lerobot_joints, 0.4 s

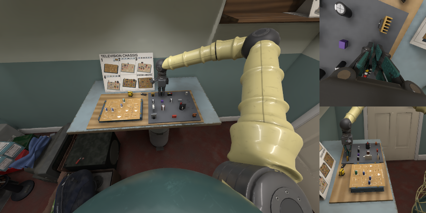R joints 117 49 45 98 -74 -65 -31, 766 -346 42, 0 1 -100, 94 -34 -1, 9. Torso joints 578. Camera 124 -35 628, 63 -29 -72, -42 -91 0
{"j1.pos": 117.4, "j2.pos": 48.8, "j3.pos": 44.9, "j4.pos": 98.4, "j5.pos": -74.0, "j6.pos": -64.6, "j7.pos": -31.1, "grip.pos": 8, "t1.pos": 578.2}

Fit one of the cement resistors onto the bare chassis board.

{"j1.pos": 118.0, "j2.pos": 48.9, "j3.pos": 44.9, "j4.pos": 98.4, "j5.pos": -73.5, "j6.pos": -65.1, "j7.pos": -31.4, "grip.pos": 0, "t1.pos": 578.2}
